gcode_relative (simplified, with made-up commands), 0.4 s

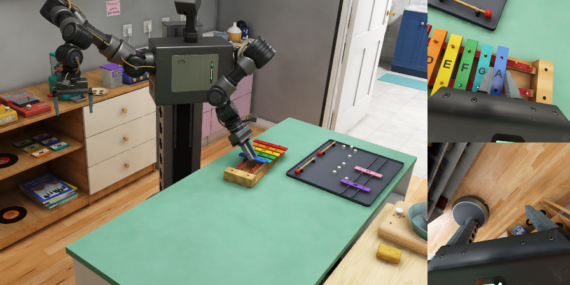R 350 -528 1026, 0 0 -100, 0 -100 0, 110. L 513 145 842, 45 42 -79, 68 -73 0, 24. Base. Camera 1994 -528 1688, -85 29 -44, 30 95 5

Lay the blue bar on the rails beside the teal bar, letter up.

T2 G91 G1 X0.1 Y0.2 Z-10.4 A0.0 B0.0 C0.0 S0.0
